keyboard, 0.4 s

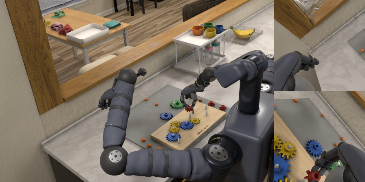R 175 1007 1462, 0 100 0, -92 0 40, 12, tips 14 31 124, 24 58 125, 7 58 125, -10 43 56, -22 42 51. L -159 789 1159, 0 100 0, 72 0 -69, 96, tips 15 12 123, 21 -106 124, 4 -106 125, -13 -107 122, -28 -104 102. Base. Camera 1109, -5 52 85, 100 10 0

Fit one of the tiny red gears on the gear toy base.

R> d2 f18 s7 x12
